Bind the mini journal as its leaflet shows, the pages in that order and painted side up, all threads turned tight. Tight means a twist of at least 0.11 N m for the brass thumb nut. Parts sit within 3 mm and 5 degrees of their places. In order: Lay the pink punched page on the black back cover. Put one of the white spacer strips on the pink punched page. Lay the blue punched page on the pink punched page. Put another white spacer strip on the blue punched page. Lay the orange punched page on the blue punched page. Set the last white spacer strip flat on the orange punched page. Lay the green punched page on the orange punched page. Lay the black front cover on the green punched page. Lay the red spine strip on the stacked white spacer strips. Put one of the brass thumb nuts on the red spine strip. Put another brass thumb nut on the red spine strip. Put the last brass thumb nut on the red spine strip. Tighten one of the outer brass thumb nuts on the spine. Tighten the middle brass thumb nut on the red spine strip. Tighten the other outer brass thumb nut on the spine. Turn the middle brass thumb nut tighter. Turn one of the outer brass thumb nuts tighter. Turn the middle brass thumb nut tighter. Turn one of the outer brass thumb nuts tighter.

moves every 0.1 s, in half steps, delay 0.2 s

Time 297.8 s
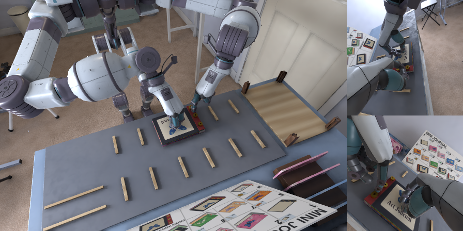C553 R496649358501600500550499413000t521548652i533569654m508568653e369612357 L532645382520596522564470571000t544404617i540364650m508450580e580608489

L488502499
L489504502
L492504502
L494504501
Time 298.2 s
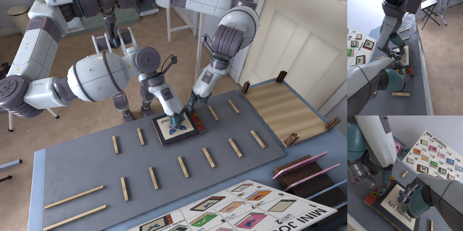C553 R496649358501600500550499413000t521548652i533569654m508568653e369612357 L529645382520596521564471571000t544404617i540364650m508450580e579607488

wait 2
L503504499i501502500
hold
Li502502500
L501502498i502503501
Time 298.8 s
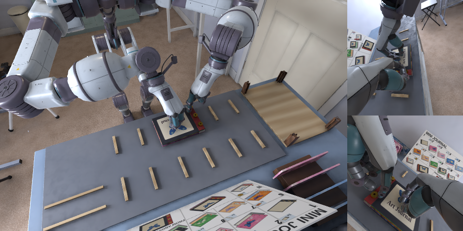C553 R496649358501600500550500413000t521548652i533569654m508568653e369612357 L527645383520596521564471571000t544404617i539363649m508450580e579607488

L498502499
hold
L500504500
Li500503502
hold
